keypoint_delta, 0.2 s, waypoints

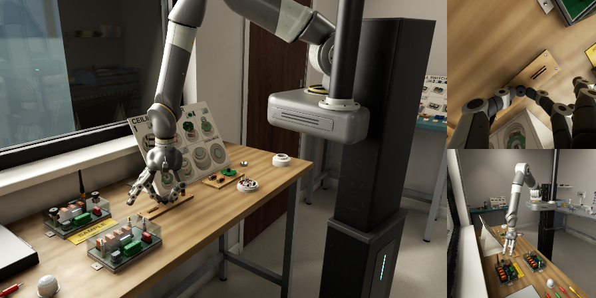R -190 510 1000, -5 100 -1, -99 -5 -14, 16, tips 0 -22 175, 30 106 171, 0 17 178, -30 109 170. Base. Camera 550, 0 32 95, 100 -1 0

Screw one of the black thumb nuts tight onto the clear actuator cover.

R501477483479500501508500505t500516494i500495503m500474488r500499501 B500500500
